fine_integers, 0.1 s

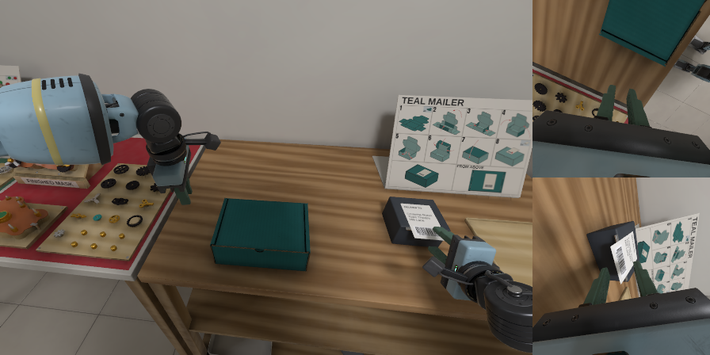R 553 -344 893, 91 -1 -41, 41 1 91, 40. L 563 235 971, 12 0 -99, -97 -20 -12, 20. Base. Head 6 40. Camera 178 9 1364, 76 8 -64, 11 -99 0
55305,-34403,89275,15038,15116,9621,4041,56303,23498,97090,-23679,19429,-1382,2028,0,0,0,1056,6990

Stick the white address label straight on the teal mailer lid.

56702,-34497,88531,15041,15121,9619,4041,56299,23502,97090,-23680,19431,-1386,2028,3,8,-3,1052,6992
